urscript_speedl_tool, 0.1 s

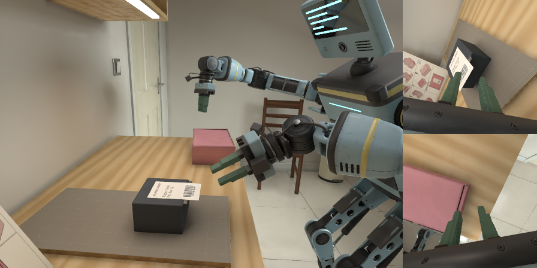R 7 216 1130, -10 98 -15, -51 7 86, 30. L 47 261 536, -87 49 -1, 47 86 19, 32. Base. Camera 1228, 0 29 96, 100 -1 0

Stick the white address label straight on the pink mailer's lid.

speedl(in_tool([0.000, 0.000, 0.000, 0.00, 0.00, 0.00]), a=5) # right
rq_move(186) # right
speedl(in_tool([-0.074, -0.014, 0.007, 0.42, 0.18, 0.53]), a=5) # left
rq_move(182) # left
set_base([0.000, 0.000, 0.00])
